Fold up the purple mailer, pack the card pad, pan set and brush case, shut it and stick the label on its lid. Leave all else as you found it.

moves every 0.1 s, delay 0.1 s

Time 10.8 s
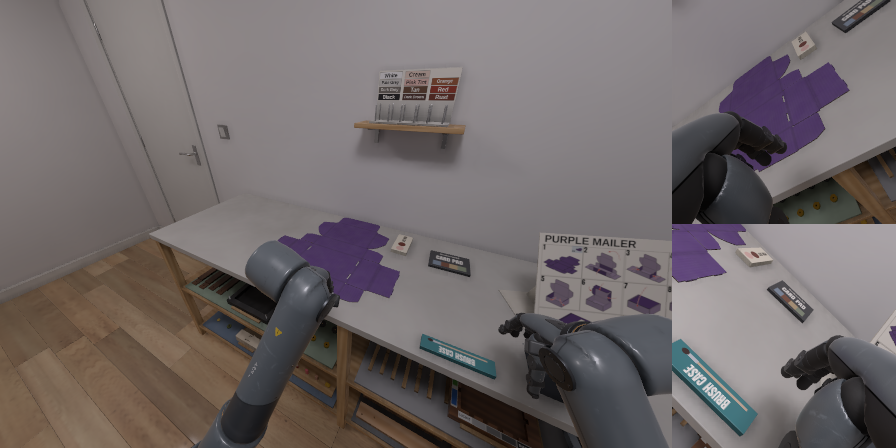C530 R591612311501600499530500596096t517487622i529606624m506607625r482607621e588625223 L489606336501600500470500405096t517513622i529394623m506393625r482393621e449629272 E517530

hold
R500497500 L500497500
R500490500e500491501 L500490500e500491501
R500482500e500482500 L500482500e500482500
R500477500e500478500 L500477500e500478500
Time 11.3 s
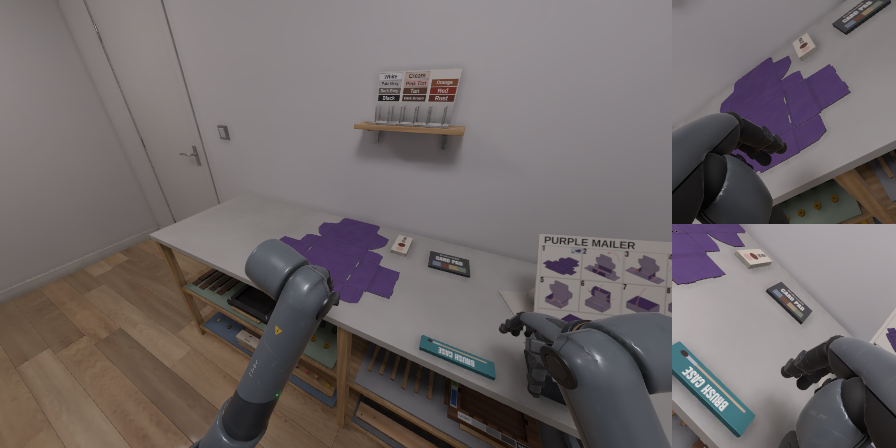C530 R591612311501600499530501595096t517487622i529606624m506607625r482607621e588626224 L489605336501600500470500404096t517513622i529394623m506393625r482393621e449630273 E517530

R500477499e500479500 L500477499e501479501
R500482500e500480498 L500482500e499480498
R500490500e499486497 L500490500e498487496
hold
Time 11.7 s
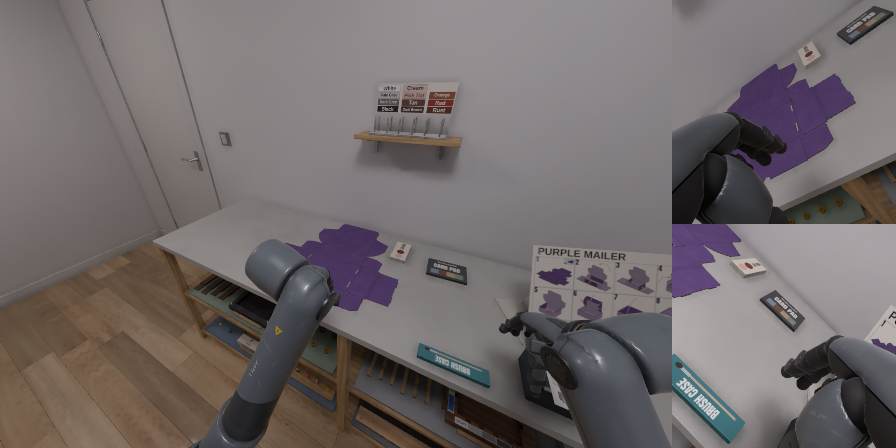C530 R591612311501600499530500595096t517487622i529606624m506607625r482607621e588626224 L490606336501600500470500404096t517513622i529394623m506393625r482393621e449630273 E517530

hold
hold
hold
hold
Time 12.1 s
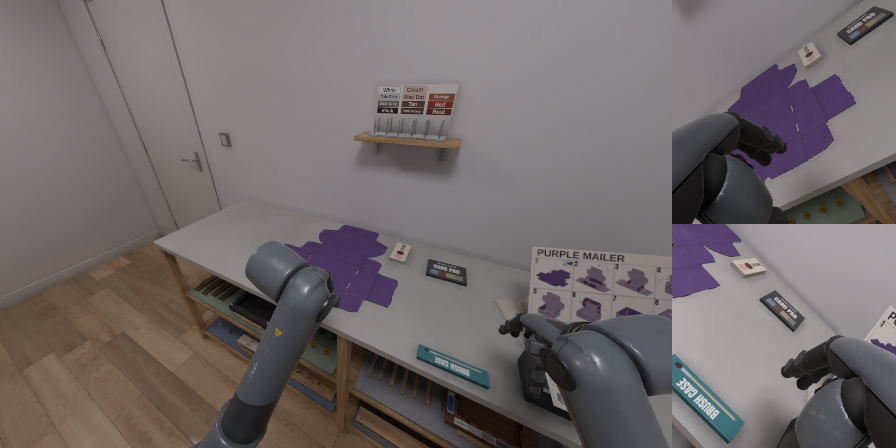C530 R591612311500600499530501595096t517487622i529606623m506607625r482607621e588625223 L489606336501600500470500404096t517513622i529394623m506393625r482393621e449629272 E517530

B500500502
B500500508
B500500517
B500500526
R498500501 L498500501 B500500534
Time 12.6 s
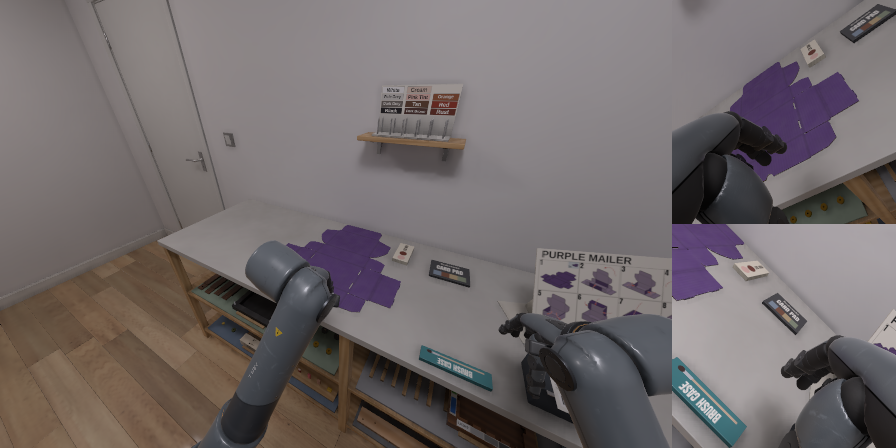C530 R591612311500600499530500595096t517487622i529606624m506607625r482607621e587625224 L489606336500600500470500404096t517513622i529394623m506393625r482393621e448629272 E517530

B500500541
L499500500 B500500548
B500500554
B500500560
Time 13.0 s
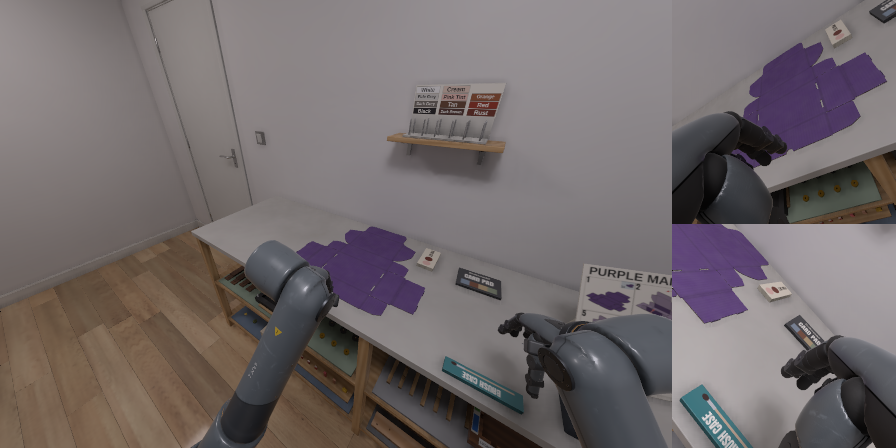C530 R590612311500600499530500595096t517487622i529606623m506607625r482607621e588625223 L489606336500600500470500404096t517513622i529394623m506393625r482393621e449629272 E517530

R499499501 B500500566
L499500500 B500500571
B500500575
B500500578
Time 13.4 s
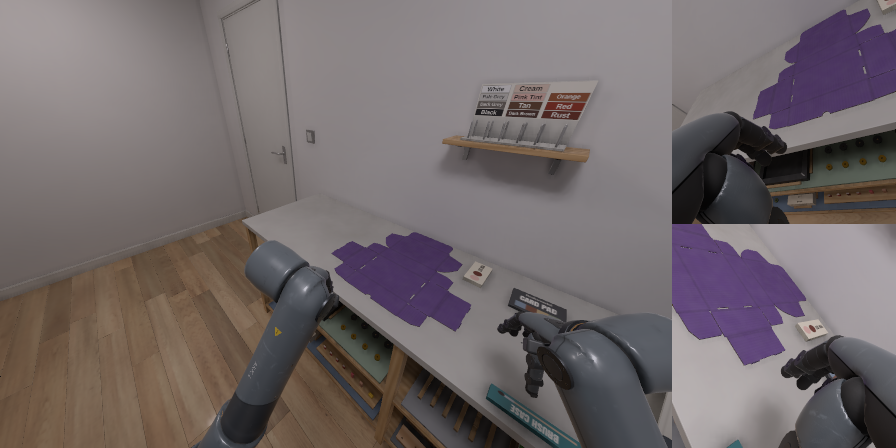C530 R590612312500600499530500595096t517487622i529606623m506607625r482607621e588625224 L489606336500600500470500404096t517513622i529394623m506393625r482393621e448629272 E517530

L499499499 B500500581
B500500583
B500500584
B500500584
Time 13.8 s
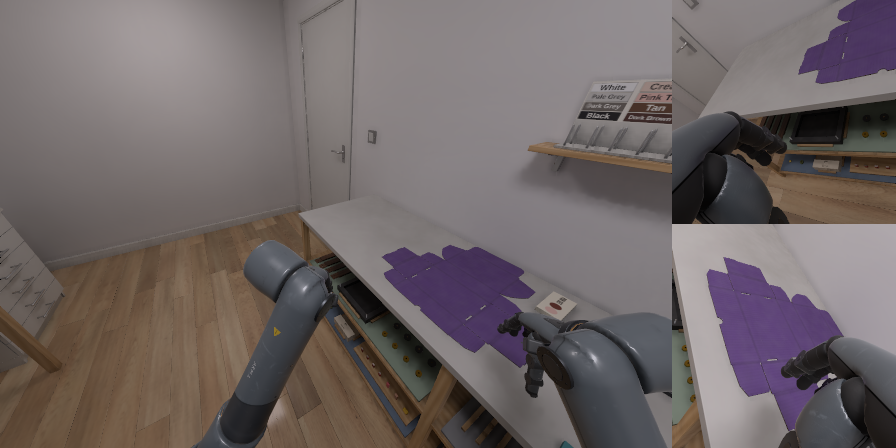C530 R590612312500600499530501595096t517487622i529606623m506607625r482607621e588625224 L489606336501600500470500404096t517513622i529394623m506393625r482393621e448629272 E517530

B500500583
B500500581
B500500579
B500500576
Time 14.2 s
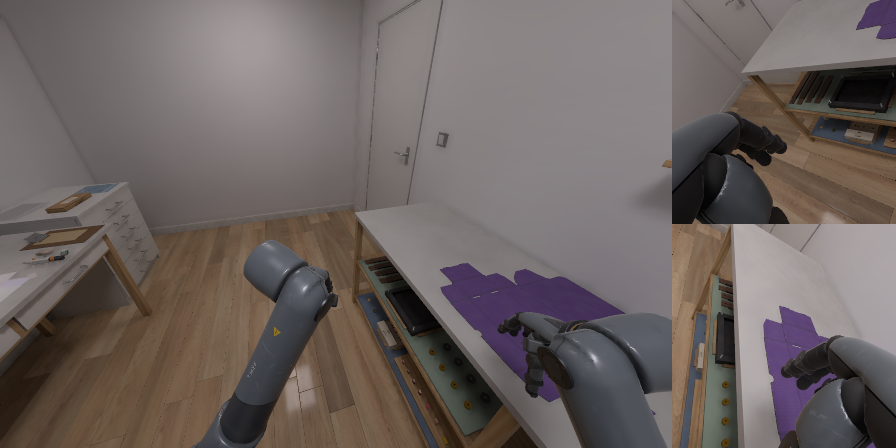C530 R590612312500600499530501595096t517487622i529606623m506607625r482607621e588625224 L489606336501600500470500404096t517513622i529394623m506393625r482393621e449629272 E517530

B500500572
B500500566
B500500561
L501500500 B500500555
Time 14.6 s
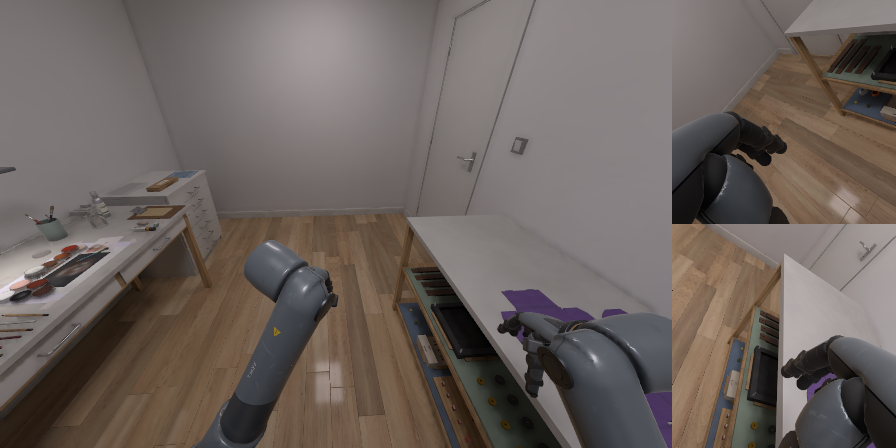C530 R590612312501600499530501595096t517487622i529606623m506607625r482607621e588625224 L489606336501600500470500404096t517513622i529394623m506393625r482393621e449629272 E517530

B500500548
R501500499 B500500541
B500500534
B500500526
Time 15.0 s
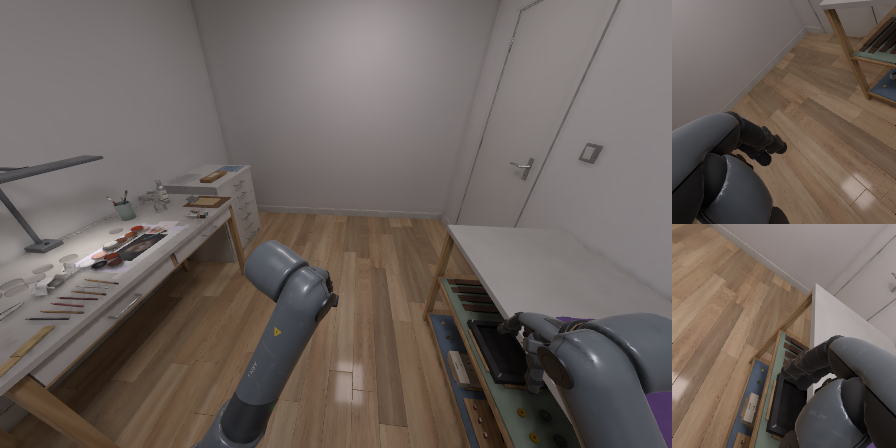C530 R591612312501600499530501595096t517487622i529606623m506607625r482607621e588625224 L489606336501600500470500404096t517513622i529394623m506393625r482393621e448629272 E517530

L501500499 B500500518
R501500499 L502500500 B500500509
B502500503
B508500499
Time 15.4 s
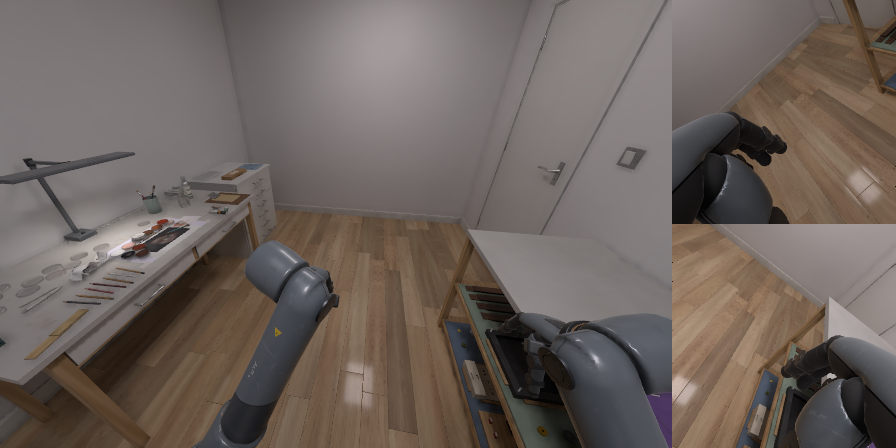C530 R591612311501600499530500595096t517487622i529606623m506607625r482607621e588625223 L490606336501600500470500404096t517513622i529394623m506393625r482393621e449629273 E517530

L500500500 B517500499
B526500499
B535500500
B544500500
